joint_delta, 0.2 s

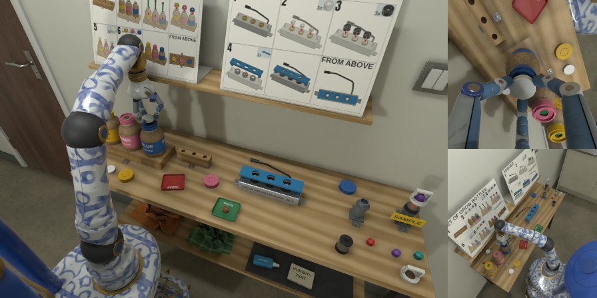R joints -6 12 9 70 -3 98 -106, 469 87 206, 0 -2 -100, -50 87 -2, 36, tips 0 -26 146, 23 13 146, -22 13 146. Torso joints 313. Base. Camera -172 -458 747, 70 27 -66, 36 -93 0

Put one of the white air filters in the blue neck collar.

R502495500527500477499484t500508497i491493496m508495497 B500500500
